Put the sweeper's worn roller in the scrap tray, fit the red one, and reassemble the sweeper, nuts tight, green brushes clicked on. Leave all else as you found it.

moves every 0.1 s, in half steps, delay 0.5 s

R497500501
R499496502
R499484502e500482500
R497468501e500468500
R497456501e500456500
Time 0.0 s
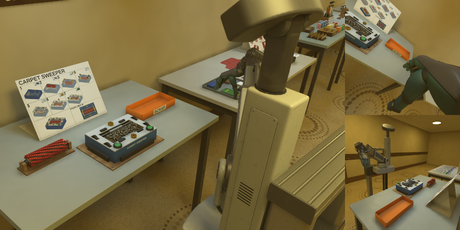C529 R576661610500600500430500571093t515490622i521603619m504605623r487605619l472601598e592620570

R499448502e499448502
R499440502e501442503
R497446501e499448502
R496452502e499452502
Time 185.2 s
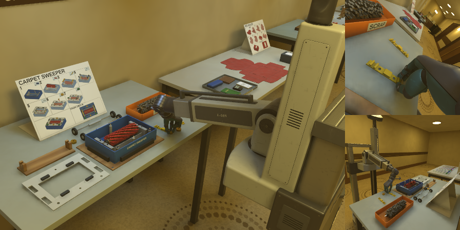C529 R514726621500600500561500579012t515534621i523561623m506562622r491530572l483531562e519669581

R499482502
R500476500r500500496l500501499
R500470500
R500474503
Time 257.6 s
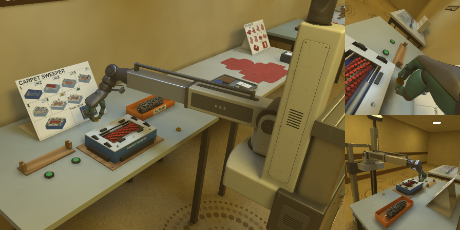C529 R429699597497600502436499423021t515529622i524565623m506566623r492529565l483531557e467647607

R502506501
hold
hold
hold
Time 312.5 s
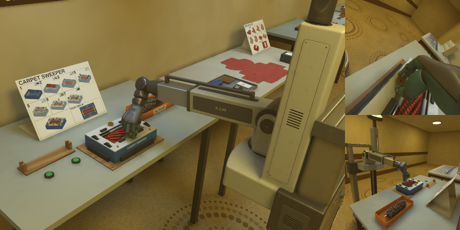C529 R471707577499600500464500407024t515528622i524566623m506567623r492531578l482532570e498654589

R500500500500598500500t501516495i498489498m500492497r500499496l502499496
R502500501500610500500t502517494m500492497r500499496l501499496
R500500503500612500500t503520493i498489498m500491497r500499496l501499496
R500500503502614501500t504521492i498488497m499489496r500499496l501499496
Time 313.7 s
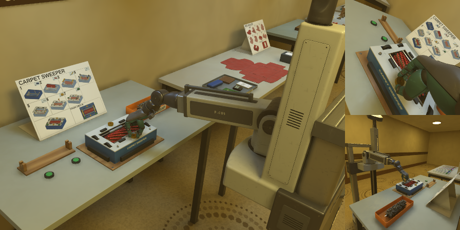C529 R471708577500600499408501540019t515530622i524564623m505564622r492528568l484530559e520654558

R499498504501614498500
R499498504500612497500
R500500503500612497500t503518493i498489497m500492497
R502500504500614497500t501508498i499496499m500497499r500500499
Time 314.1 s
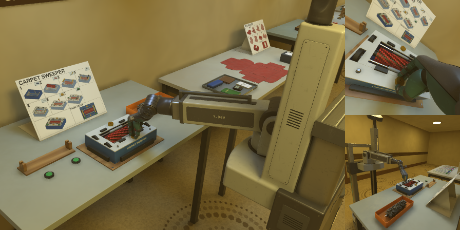C529 R471708577499600499460501592019t515530622i524564623m505564622r492528565l483531557e509654545

R500498503498610496500t501500500i500501500m500501500r500500501
R500496503498576496500t501500500r500500501
Rt501500500i500501500m500501500r500500499
R502496501498470499500t500499500i500501500r500500499
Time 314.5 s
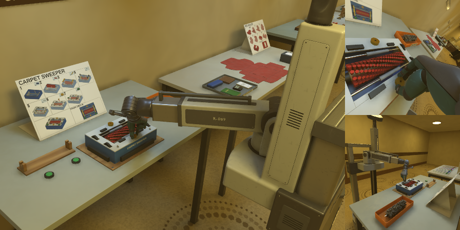C529 R471708577498600500541500591019t515529622i524564623m505564622r492528564l483531557e488654543

R500496503498418499500t500498500i500503500m500502500
R502498501498394499500t500495499i500506500m500506500r500500502l500500502
R502498501500388500500m501505500r499500505l499500506
R502498501500386500500t500498500m501503500r499502509l500499507
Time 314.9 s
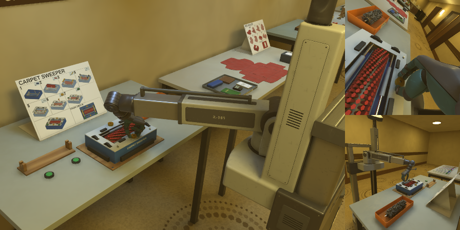C529 R471707577500600501581500559023t515527622i524565623m505566623r493528565l483531557e474654550

R502500501500386500500l499501508
R502500501502386501500r500501503l500501503
R502500501502386501500r500501503l500501502
R502500501502392501500r500501503l500501502
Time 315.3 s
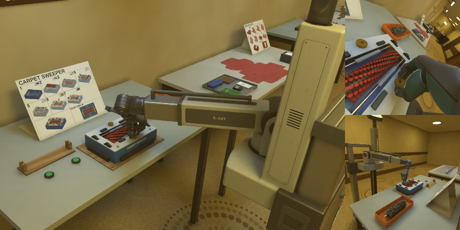C529 R471707577500600499527501596032t515523622i524570623m505571623r492528568l483531559e491653543

R500500503500398503500l500501505
R500500506499402502500r500501502
R500500506499402502500
R499498504499398502500
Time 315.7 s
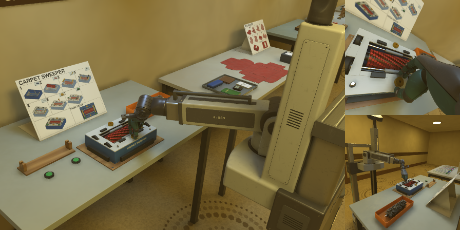C529 R471707577501600500447501585033t515523622i524571623m506572623r492530575l482531565e512653547

R500498503499392502500l500500501
R499500504499388502500
R499502504497386500500
R497502503497386500500t500503500i500497500m500498500
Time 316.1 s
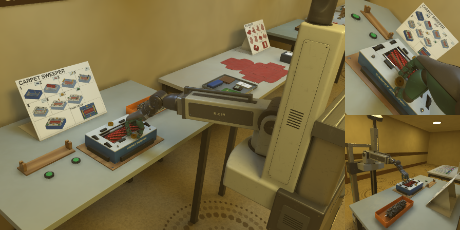C529 R471707577501600500404501527033t515523622i524571623m506572623r492531578l482532570e520653561

R499504502497386500500t500506500i500495500m500495500
R500502503497398500500i500494500
R499500504497440500500t500505500i500494500m500495500
Rt500505500i500495500m500495500
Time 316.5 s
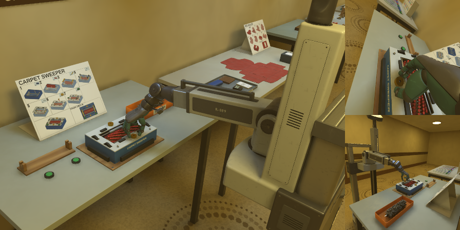C529 R471707577500600501419501441033t515523622i524571623m506571623r492531578l482532570e513653579

R499500502498496499500t500502499i499498499m500499499
Rt501510496i498494498m500496498r500499497l501500498
R500500503498514499500t502519492i498490497m500492496r500499496l501499496
R502500501500556500500t503528488i498485496m499487495r500499496
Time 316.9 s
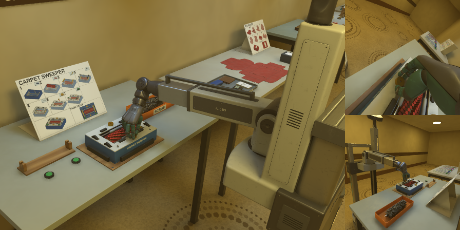C529 R471707577499600500463500407023t515528622i524566623m506567623r492531578l482532570e498654589

R500500500500594500500t503528488i498484496m499487495r500499496l501499496
R500498500500608500500r500499496l501500496
R500498503500612500500r500499496l501500496
R500500503502612501500r500499496l501500496
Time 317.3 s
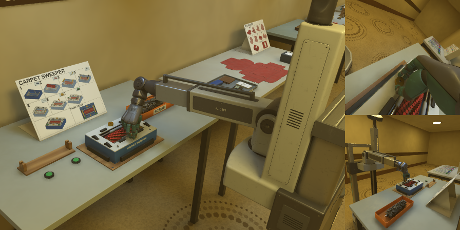C529 R471708577500600500461500408020t515530621i524565623m506565622r492531576l482532568e498655589

R499500502502610501500t505528488m500487495r500499496l501500496
R499498502502606501500r500499496l501500496
R500498503502600501500r500499496l500500497
R499500502502598501500r500500496
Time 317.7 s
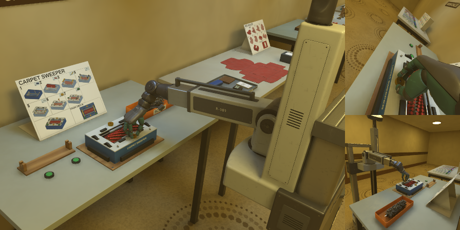C529 R471708577501600499408501460019t514530621i525564623m505565622r492530572l483531563e514654577

R499500502503598500500
R497500503503600500500
R499500504501608498500t505527488i497484495r500500497
R499498504501612498500
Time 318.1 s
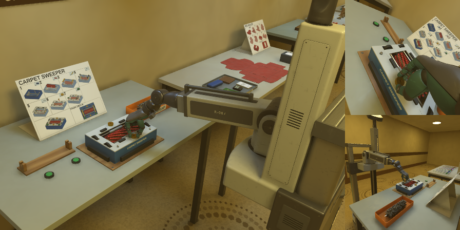C529 R471708577500600499407501536018t514531621i525564623m506565622r492528567l484531558e520654559

R499498504501614498500
R499500504501612498500
R499500504500614497500t505526489i497486496m500488495
R499498504498612496500t502513496i498493499m500494498r500500499
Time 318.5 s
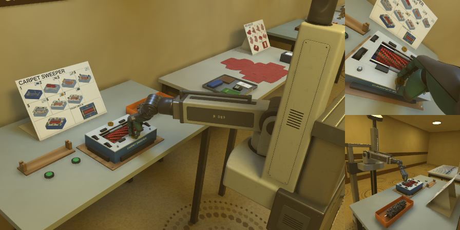C529 R471708577499600499456501590018t514531622i525564623m506565622r492529565l483531557e510654546

R500498503498612496500t501500500i500501500m499500500r500500501
R500498503500584497500t500499500m500501500r499500500
R500498503500540497500r500500499
R500496503497480497500t500500499i500501500m500501500r500500499
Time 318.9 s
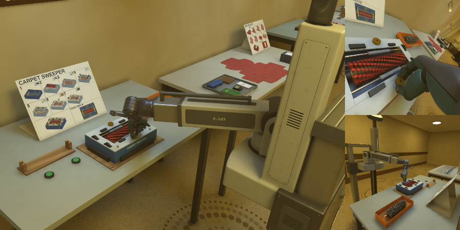C529 R471708577498600500537501593018t514530622i525563623m506564622r492528564l483531557e489654543

R500496503498428499500t501500500i500502500m500501500
R502496501500398500500t501495499i500506499m500505499r500500501l500500501
R502498501500388500500t501494500i499506500m500506500r500500503l500500506
R502498501500386500500t501496500m500504500r499502507l500500505
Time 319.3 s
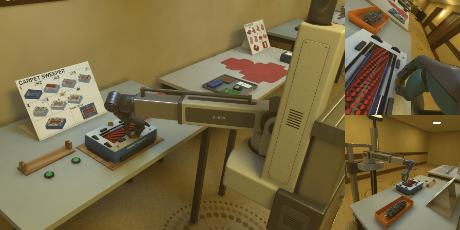C529 R471707577499600501582500557023t514527622i525564623m506566623r492528565l483531557e474654550

R502500501500388500500t500499500r499501507l500501509
R502500501502386501500t500501500l500500505
R502500501502386501500r500501503
R503500503500392503500r500501503l500501502
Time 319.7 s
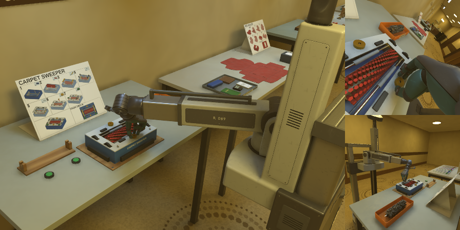C529 R471707577500600500531500595031t515524621i525569623m506571622r493528566l483531558e490654543

R502500504500398503500r500501503l500501502
R499500504500400503500r499501503l500501502
R499498504499402502500l500501504
R500498506499400502500
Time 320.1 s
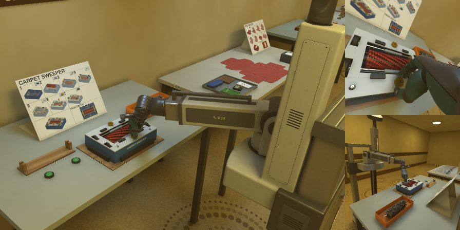C529 R471707577501600500450501586033t515523622i524571623m506572623r492530574l482531565e511653546

R499502504499396502500
R497504503499390502500t500501500i500496499m501499500
R497502503497386500500t500504500i500492499m501495500
R500502503497394500500t500508500i500494500m500492500
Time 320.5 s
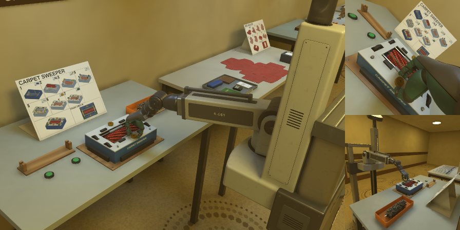C529 R471707577501600500405501530033t515523622i524571623m506572623r491531577l482532568e520653560

R500502503497434500500t500504500m500495500
R500500503497474500500t500503500i500503500m500495500
Rt500505498i499497499m500498499
Rt501516495i498491498m499492497r501499496l501499498
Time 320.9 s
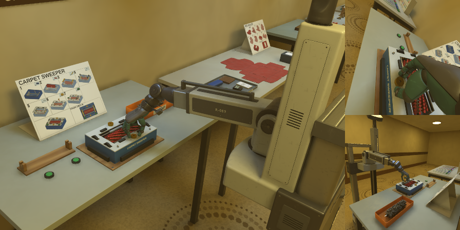C529 R471707577500600501412501453029t515525622i524567623m507570623r491531579l482532570e513654578

R500500503500508500500t501517494i499490498l501499496
R499500502500546500500t502518494i499490498m500491496r500499496l502499496
R499500502500588500500t502519493m500490496r500499496l501499496
R500500503500608500500i498490498r500499496l501499496
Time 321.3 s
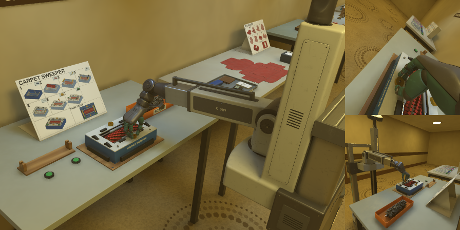C529 R471707577500600500430500429022t515528622i524566623m506566623r491531579l482532570e508654584

R500500503500608500500t503522491i498488497m499489496r500499496l501499496
R499500502500590503500t503524490i497487496m500488495r500499496l501500496
R499500502502570504500t503526489i497485496m500487494r500499496
R499502502502558501500r500499496l500500498
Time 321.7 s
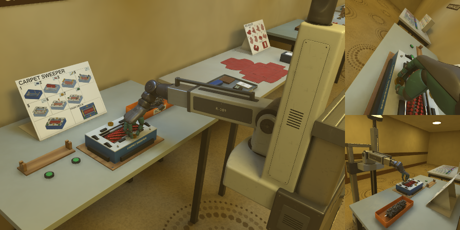C529 R471707577500600500410500456019t515530621i524564623m506564622r492530574l483531565e514654578

R499502502500556500500r500499496l500500498
R499502504500556500500r500500496
R500502503501556498500
R500502503501556498500
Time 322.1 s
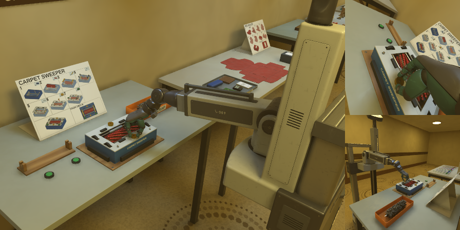C529 R471707577500600500402500521018t515531621i524564623m506564622r492529570l484530560e520654563

R499504504500556500500t504522491m499488495r500500497l500501500
R500508503500556500500t504522491i498486496m499489496
R500508503501558498500
R499508502500556497500t505520492i499492498r500501498
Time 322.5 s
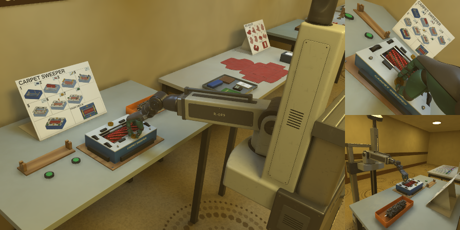C529 R471707577500600500419500559016t514532620i524564623m506564622r492528566l484530557e518653553

R499508502498556499500t504516493i499494498m500492497
R500508503498556499500t504512495i499496499m500494498r500500498
R500508503498556499500t503508497i499499500m500496499
R500508503498556499500t503504499i500501500m500498500
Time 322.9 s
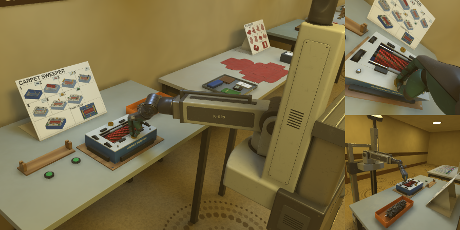C529 R471706577499600500450499587008t513536620i523557622m506561621r492528565l483531556e512653546

R499508502498558499500t503502499i500503500m500499500
R499508502497558497500t503500500i500504501m500500501r499501499l501500502
R499510502497554497500t504499501m500501501r499501501l501500504
R499510502497540497500t504498501i501504501r499501503l500500505
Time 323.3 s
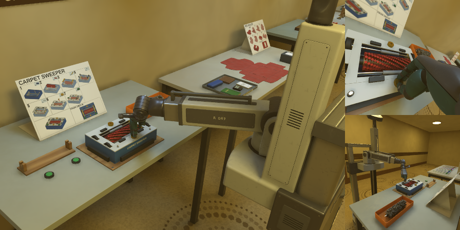C529 R471706577499600501494499600008t512535620i523556622m506561621r492529564l483531556e502653543

R499508502498528499500t504498501r500500504l500500506
R500510503498522499500
R500510503498518499500t504501501i500502501m500497500r500500501
R499510502498518499500t504503500i500499500m500496499r500500499
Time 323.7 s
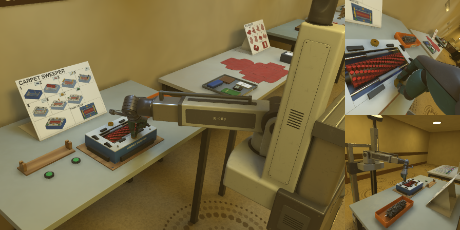C529 R471706577499600501533500594009t511535620i523558622m507562622r492529566l483531558e491654543

R499510502498522499500t504504500r500500497l501500499
R499510502497536497500t505502500
R497510503497546497500t505501500i500501500m499498499l501500500
R497510503498540499500t505499501m499499500r500500499l500500502
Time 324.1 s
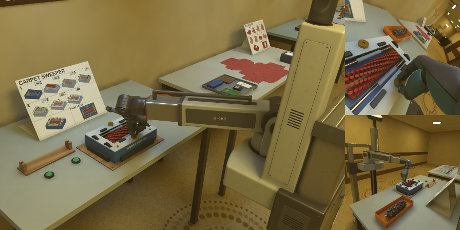C529 R471706577499600501546500589010t511535620i523558622m507562623r492529570l483531562e486654544

R499510504498526499500i500502500r499500501l500500503
R500510503498520499500t506498501r499500502l500501504
R497510503498520499500r500501503
R497510503498520499500t506497502i500502501l501501503
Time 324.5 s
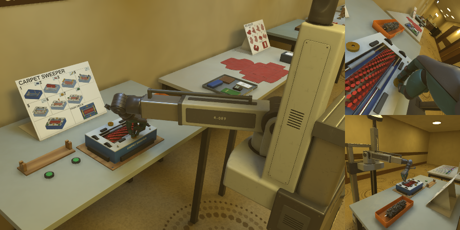C529 R471706577500600501566500575008t510536620i523557622m507561622r492529569l483531561e479654547

R497508503497518500500r500500502l501500503
hold
R499510504498504499500m500499500r499500501l500500502
R500510503l500501502
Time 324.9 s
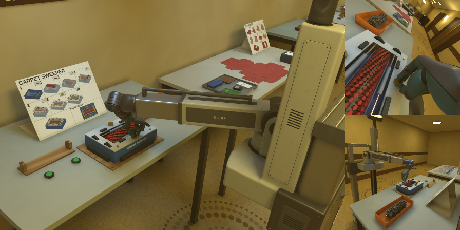C529 R471706577500600501578499563008t509536619i523557622m506561622r492530572l482531564e475654549

hold
R499500504500500500500
Rr501500500
Rt503499501i500503501m501500500
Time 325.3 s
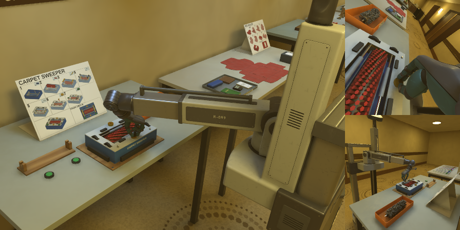C529 R471706577500600501583500556009t509536620i523557622m506562623r492530574l482531566e474654551

hold
R500500503500500500500r499500500
hold
Rt501500500m499500500
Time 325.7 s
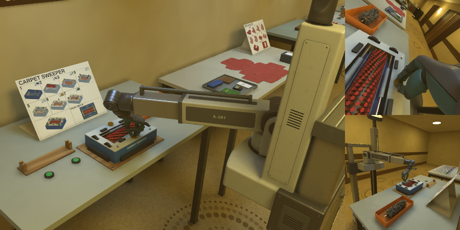C529 R471706578500600501583500556011t513534621i523559622m506561623r491531575l482532567e474653551

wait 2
R502504501t501499500i501501500m500501500l501500501
R500510500497500500500t500495500i501505500m500505500r500500501l500500502
R500512500t500491500i500509500m500509500r500501502l500501502
R500510500498500499500t500489501i500509500m500509500l500501502
Rt499487502
R499508502t499486503
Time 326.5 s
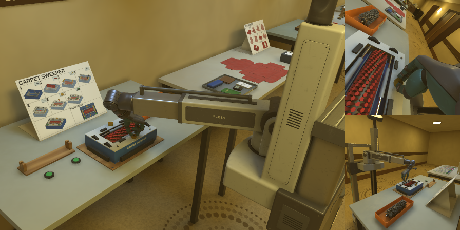C529 R471706578500600501583500556012t515534621i523561623m506561623r491531576l482532568e474653551

Rt499485504
Rt500495501
R500496503500470500500t500502500
R500494503500426500500
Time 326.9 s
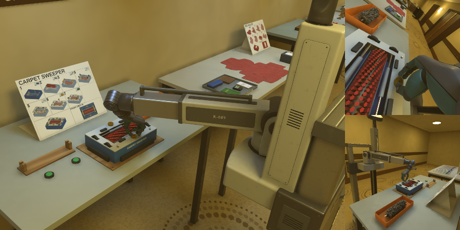C529 R471706577500600501583500556023t516533619i524571623m506571623r491532578l482532570e474654551

R502494501500398500500t500503500
R502498501500390500500
R502500501500388500500
R502502501502390501500
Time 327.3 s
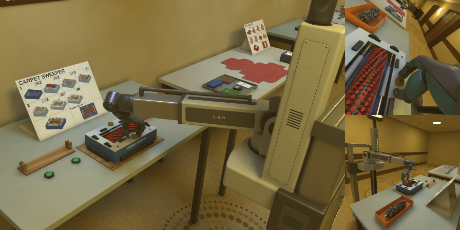C529 R471707577500600500578500563036t515520622i524571623m506571623r491532578l482532570e475654549

R503502503502418501500
R503500503500460503500
R500500503500490503500
hold
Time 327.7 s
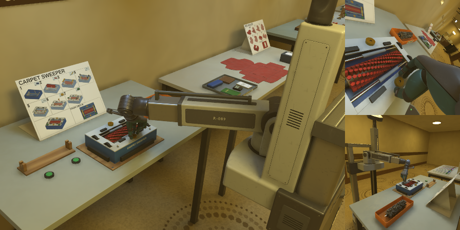C529 R471707577501600499511500599033t515523622i524571623m506572623r491532578l482532570e495654543

hold
hold
Rt500501500
R499502502t500504500i500497500m500497500
